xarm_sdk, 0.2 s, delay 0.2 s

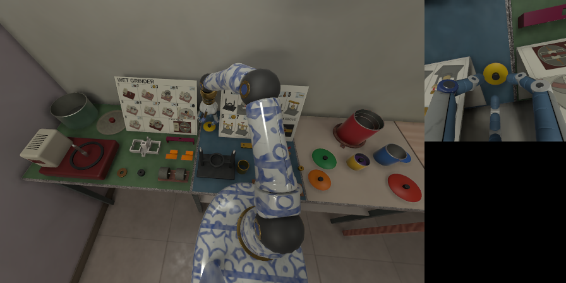R 583 227 95, 4 2 -100, 64 77 4, 46, tips 0 -31 146, 27 16 146, -27 15 146. Base. Head 5 58. Camera 9 157 795, 53 5 -85, 9 -100 0
arm.set_servo_cartesian([583.5, 227.1, 94.8, 177.6, 1.1, 140.3])
arm.set_gripper_position(274)
arm.move_thumb(0.0, -30.7, 146.3)
arm.move_index(26.9, 15.7, 146.2)
arm.move_middle(-26.9, 15.1, 146.1)
base.move(0.0, 0.0, 0.0)
head.move(5.1, 57.9)

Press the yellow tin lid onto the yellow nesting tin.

arm.set_servo_cartesian([601.2, 226.8, 61.7, 180.8, 0.2, 140.5])
arm.set_gripper_position(272)
arm.move_index(27.0, 15.9, 146.1)
arm.move_middle(-27.0, 15.1, 146.1)
